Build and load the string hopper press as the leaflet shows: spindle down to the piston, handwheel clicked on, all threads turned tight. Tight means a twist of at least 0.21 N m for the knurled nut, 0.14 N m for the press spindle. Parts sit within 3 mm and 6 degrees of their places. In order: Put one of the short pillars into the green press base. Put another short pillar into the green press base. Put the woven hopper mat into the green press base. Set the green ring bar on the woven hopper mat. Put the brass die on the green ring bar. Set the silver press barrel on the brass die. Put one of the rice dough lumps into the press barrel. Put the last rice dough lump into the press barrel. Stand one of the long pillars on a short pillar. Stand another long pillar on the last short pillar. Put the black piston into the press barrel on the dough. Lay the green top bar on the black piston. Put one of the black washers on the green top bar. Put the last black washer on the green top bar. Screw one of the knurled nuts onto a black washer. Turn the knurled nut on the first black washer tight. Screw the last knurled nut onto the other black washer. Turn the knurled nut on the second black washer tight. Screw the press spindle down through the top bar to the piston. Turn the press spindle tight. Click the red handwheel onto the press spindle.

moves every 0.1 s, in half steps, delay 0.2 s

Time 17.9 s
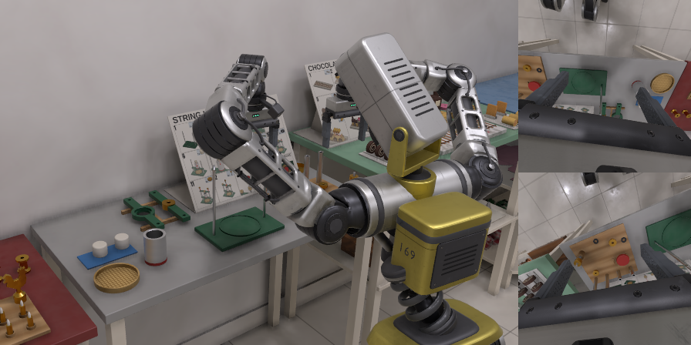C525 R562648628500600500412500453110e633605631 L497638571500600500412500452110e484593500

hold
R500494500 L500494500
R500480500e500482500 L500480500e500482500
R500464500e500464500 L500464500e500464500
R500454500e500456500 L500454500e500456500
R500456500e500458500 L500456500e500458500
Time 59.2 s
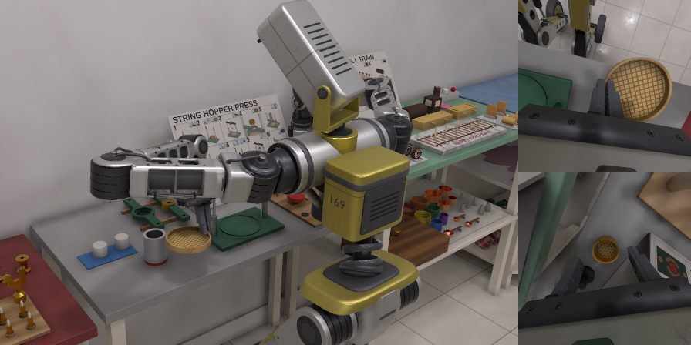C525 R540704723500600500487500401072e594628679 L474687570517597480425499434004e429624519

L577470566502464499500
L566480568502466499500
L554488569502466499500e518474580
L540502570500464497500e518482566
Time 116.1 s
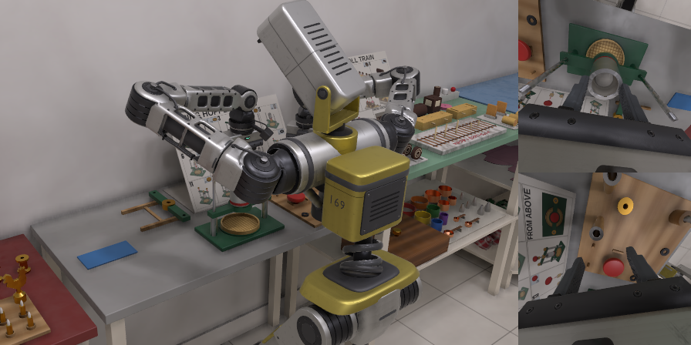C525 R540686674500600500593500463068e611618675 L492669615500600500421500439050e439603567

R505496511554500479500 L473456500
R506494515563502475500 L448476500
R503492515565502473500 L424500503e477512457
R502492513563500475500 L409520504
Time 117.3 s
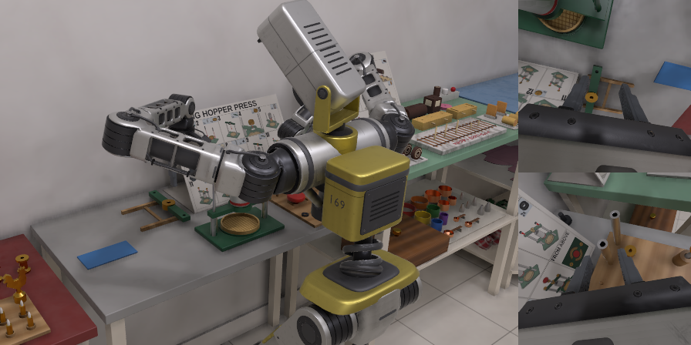C525 R541683679528567569593500463042e577609675 L447679617501600500421500439050e429617547

L416554503
L415556502
L416554503
L421550503
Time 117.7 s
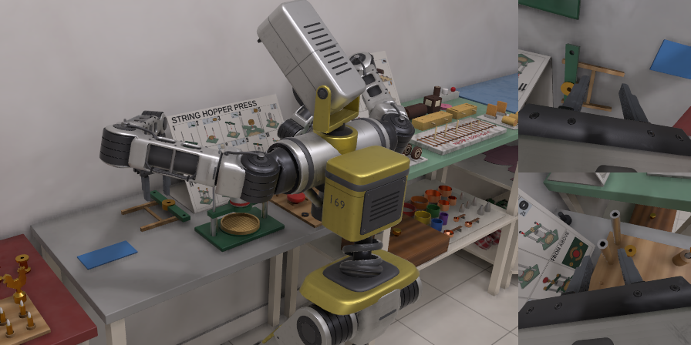C525 R541683679528567569593500463042e577609675 L431690617501600500421500439050e428621546

L436540504
L455528503
L477514502
hold
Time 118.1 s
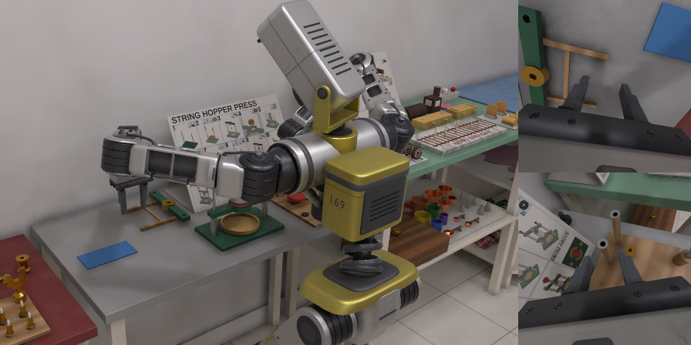C525 R541683679528567569593500463042e577609675 L415700618501600500421500439050e428628549

hold
hold
R507514513
R513526528
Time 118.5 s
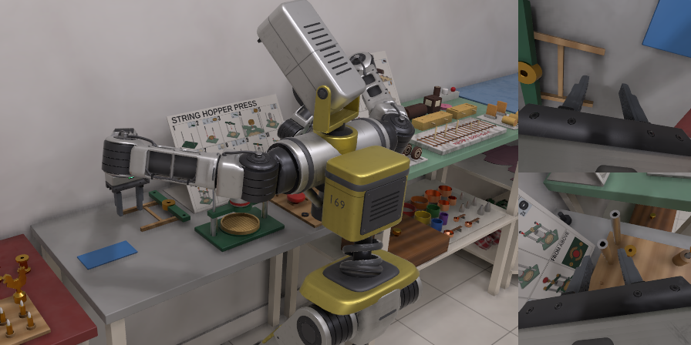C525 R541683679528567569593500463042e577609675 L414701618500600500421500439050e428628549

R514532534
R513530532
R510524525
R507518517e515518507
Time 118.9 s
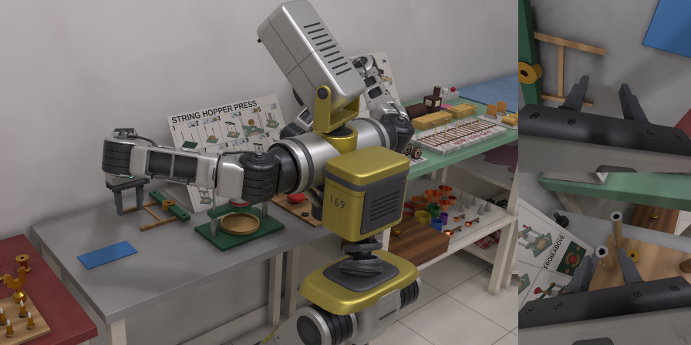C525 R543689685528567569593500463042e580611676 L414701618500600500421500439050e428628549

R501508509
hold
R500500500
hold
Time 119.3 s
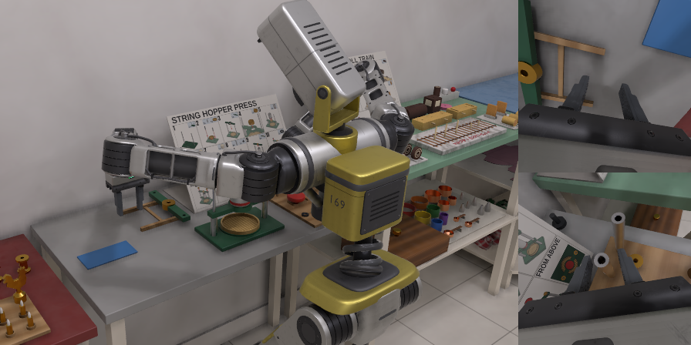C525 R545692688528567569593500463042e583615677 L414701618500600500421500439050e428628549

R500500500500500500460
R500500500500500500460
R500500500500500500467
hold
hold
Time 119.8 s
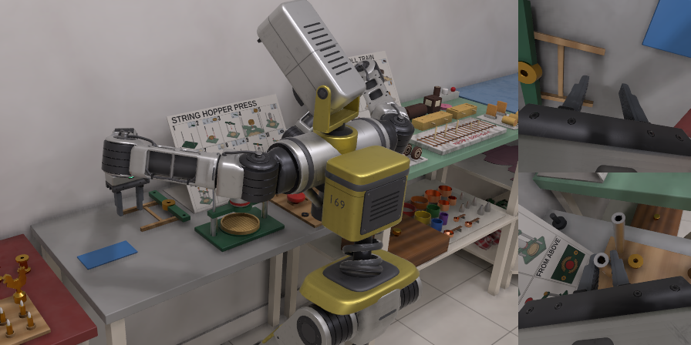C525 R545692688528567569593500463017e583615677 L414701618500600500421500439050e428628549

hold
R500474500
R497446500
R489434491500494500500
R474436481500486500500
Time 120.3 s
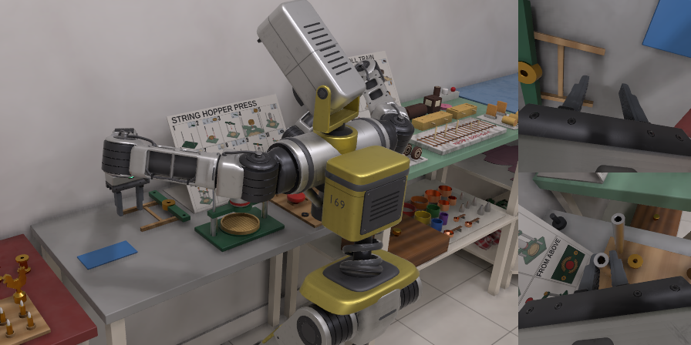C525 R545690688528567569593500463017e584614677 L414701618500600500421500439050e428628549

R451438466500474500500
R431440451500462500500e472456481
R422440443500456500500e465454476
R419440442500454500500e468458476
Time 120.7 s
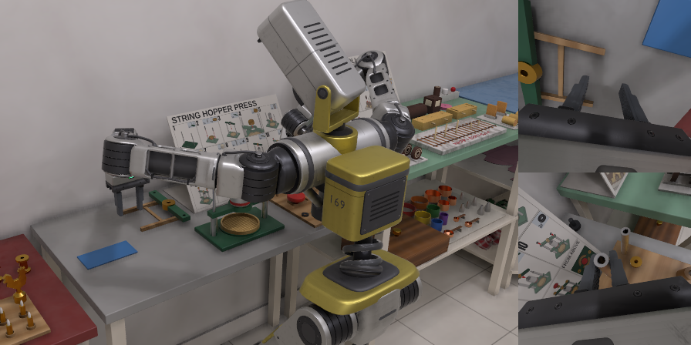C525 R539676684520567571596500473017e585606675 L414701618500600500421500439050e428628549

R421440441500454500500e471464477
R421440441500456500500e477464477
R420440439500456500500e478468476
R421442438500454500500e481470477
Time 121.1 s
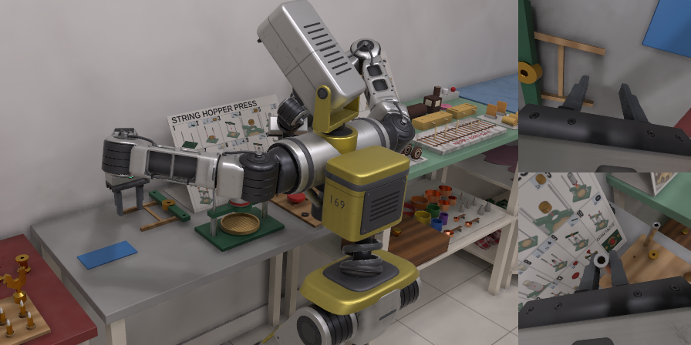C525 R522663671495567574600500507017e578597669 L414701618500600500421500439050e428628549

R423446434501454502500e482474478
R427450429500456503500e480478480
R433454423498456501500e478482479
R438460417500454500500e476484480
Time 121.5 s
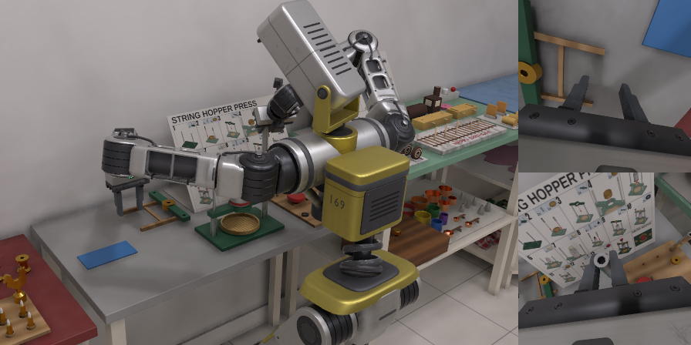C525 R505651658471567568592500539017e573590664 L414701618500600500421500439050e428628549

R443466410501454502500e472486478
R447470405501456502500e468490479
R450476398500456500500e465492478
R454482395500454500500e464494477
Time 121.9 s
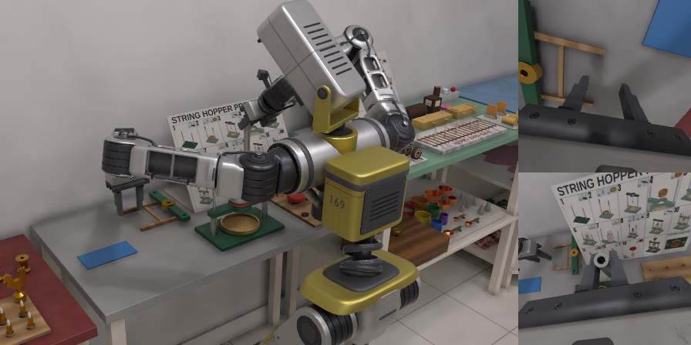C525 R491642639450567555574500568017e567587659 L414701618500600500421500439050e428628549

R458484393498454501500e463496475
R458482393498456501500
R458482393500456500500
R461484397500458500500
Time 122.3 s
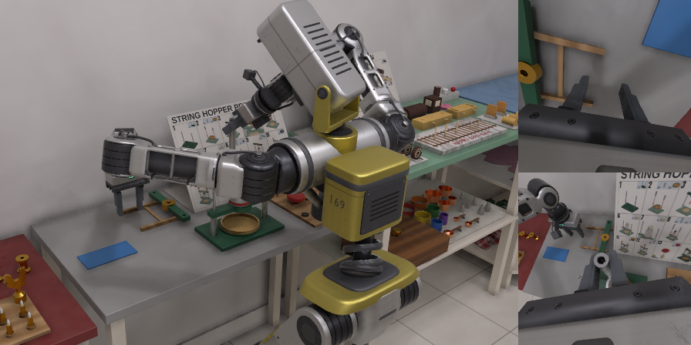C525 R481637617434567535547500588017e559585654 L414701618500600500421500439050e428628549

R470486416498464501500
R479490439498474501500
R490494468500486500500
hold
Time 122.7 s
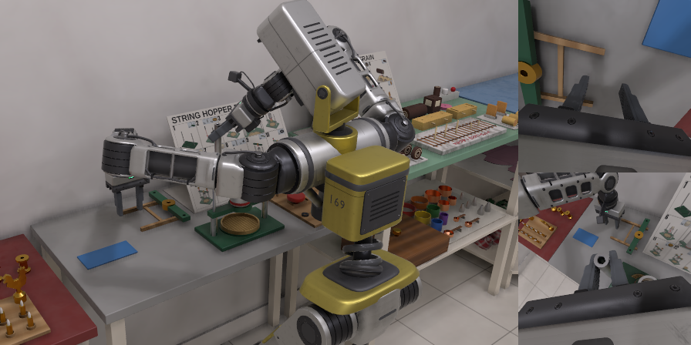C525 R472634594427567512516500599017e549586648 L414701618500600500421500439050e428628549

hold
hold
hold
R498500521
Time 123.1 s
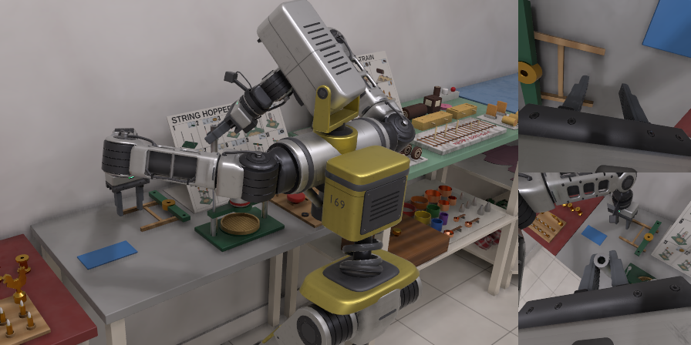C525 R471633591426567509512500599017e548587648 L414701618500600500421500439050e428628549

R497500541
R497502551e528510532
R498504546
R498510531
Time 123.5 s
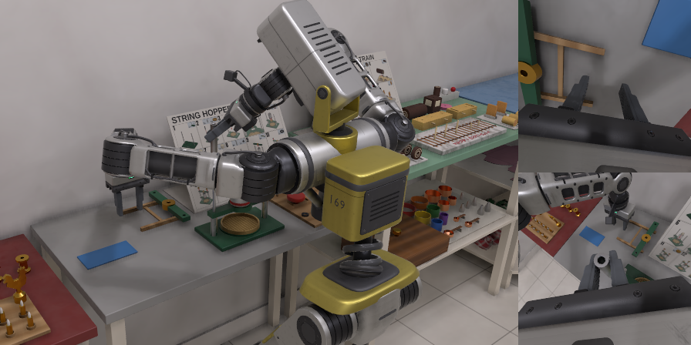C525 R471634597426567509512500599017e552588652 L414701618500600500421500439050e428628549

R498514514
hold
R501502502
hold
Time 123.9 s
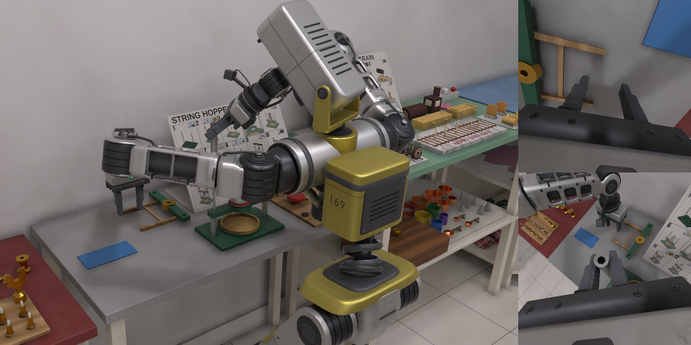C525 R470636602426567509512500599017e553590655 L414701618500600500421500439050e428628549

hold
hold
R500504500
R500508500
R500510500
